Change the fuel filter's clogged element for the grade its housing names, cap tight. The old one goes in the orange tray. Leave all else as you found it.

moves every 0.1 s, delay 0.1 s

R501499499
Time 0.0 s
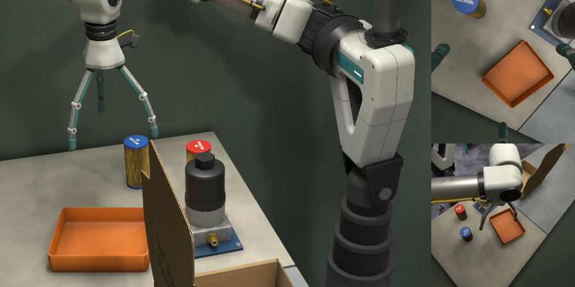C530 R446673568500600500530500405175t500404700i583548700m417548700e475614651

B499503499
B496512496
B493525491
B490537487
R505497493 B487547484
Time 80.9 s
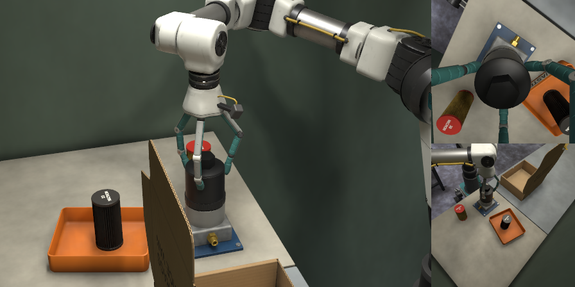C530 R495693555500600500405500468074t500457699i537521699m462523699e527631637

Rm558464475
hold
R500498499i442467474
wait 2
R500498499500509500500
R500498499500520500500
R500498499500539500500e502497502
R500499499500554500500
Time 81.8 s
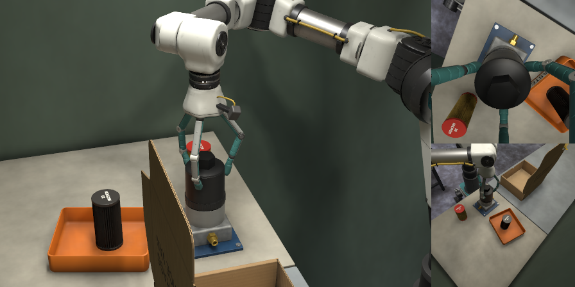C530 R495693555500600500402500480074t500457698i536521699m462523699e527631637

R500499500500566500500
R500499500500571500500e503495503
R500499500500572500500
R500498500500573500500
R501498500500573500500t500546486i442468474m557463474e502494501
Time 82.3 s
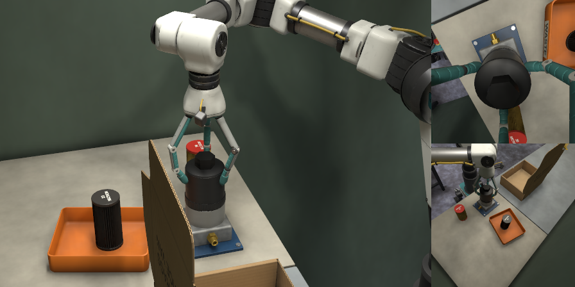C530 R495693555500600500430500572074t500457698i536521699m462523699e527628637

R501498499500573500500
R501498499500573500500
R501498500500573500500e503493503
R501498499500573500500
R502498499500573500500
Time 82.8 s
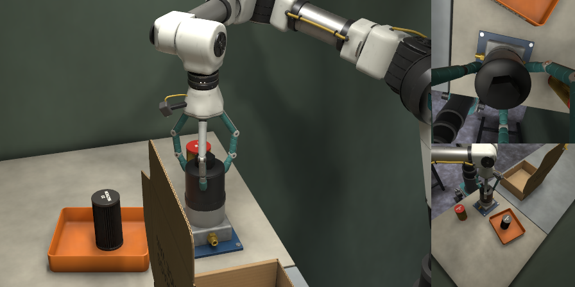C530 R494693555500600500514500599074t500458698i536522699m461523699e528626637

R502498499500573500500e503495503
R502498499500573501500
R502498499500572501500e504493503
R502498498500572501500
R501498498500573500500
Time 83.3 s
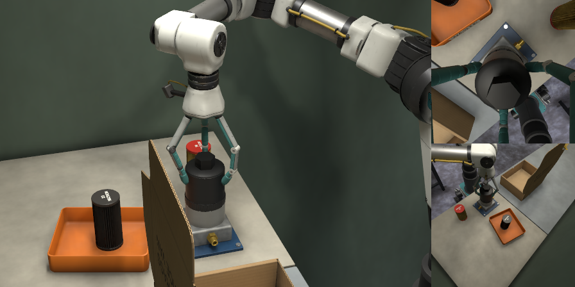C530 R495693556500600500591500541074t500458698i536522699m461523699e529623637

R501498498500573500500e503493501
R501498498500573500500
R501498498500571501500
R501498497500566501500e503492500
R501498497500558501500
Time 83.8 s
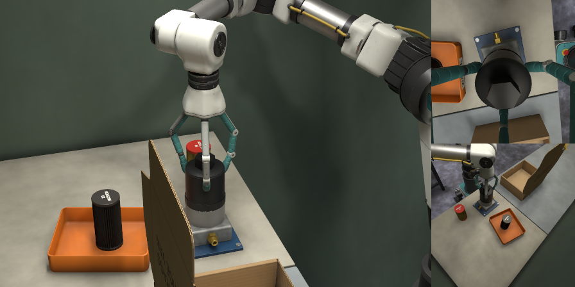C530 R495693556500600500584500446074t500458698i536522699m462524699e529620637

R500498497500548500500
R500498498500540500500
R500498498500533500500t500546487i441469475
R500498498500527500500
R500498498501523500500i439471475m554461475
